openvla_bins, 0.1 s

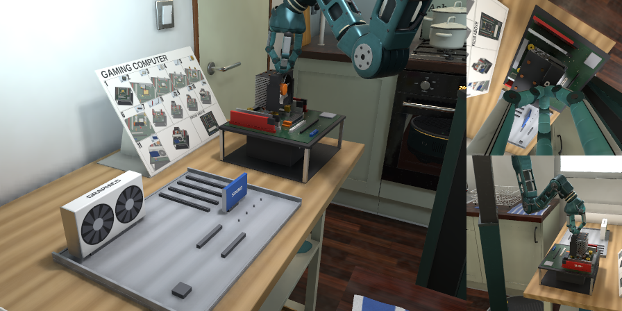R 131 -237 1097, -7 89 44, 84 29 -46, 0, tips 0 -8 152, 7 4 152, -7 4 152. Base. Camera 488, 0 -91 -41

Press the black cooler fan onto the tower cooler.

125 120 123 130 118 128 5 128 120 129 134 132 130 123 131 129 128 128 128
